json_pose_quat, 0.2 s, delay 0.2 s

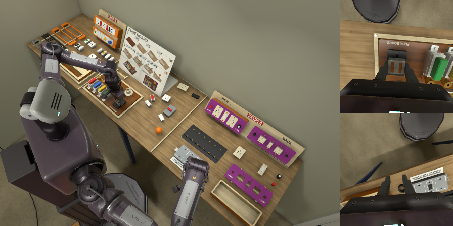R 416 -341 131, 0 0 -100, 0 100 0, 32. L 373 362 51, 0 0 -100, -25 97 0, 41. Base. Camera 167 -528 1270, 30 44 -85, 84 -55 0
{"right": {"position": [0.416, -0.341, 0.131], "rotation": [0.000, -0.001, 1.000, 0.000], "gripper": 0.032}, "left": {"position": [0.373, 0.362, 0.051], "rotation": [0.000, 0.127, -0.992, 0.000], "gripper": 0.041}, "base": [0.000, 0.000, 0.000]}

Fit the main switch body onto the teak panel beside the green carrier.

{"right": {"rotation": [0.000, -0.001, 1.000, -0.001]}, "left": {"position": [0.372, 0.362, 0.044], "gripper": 0.031}}
